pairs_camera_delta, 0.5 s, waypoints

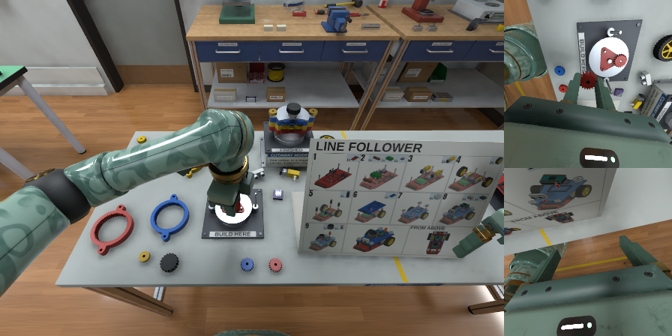R 496 173 445, 0 72 69, 100 -1 0, 110. L -43 84 489, 0 65 76, 26 -74 62, 27. Base. Head 0 50. Camera 567, 0 -64 -77

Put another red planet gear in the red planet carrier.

R: position x=+0 y=+0 z=+0 | L: position x=+14 y=+5 z=+71 rotation rx=+0.4 ry=+2.2 rz=+2.7 grip=-27 | base forward=+0 left=+0 turn_left=+0.0 | head pan=-0.1 tilt=+0.1
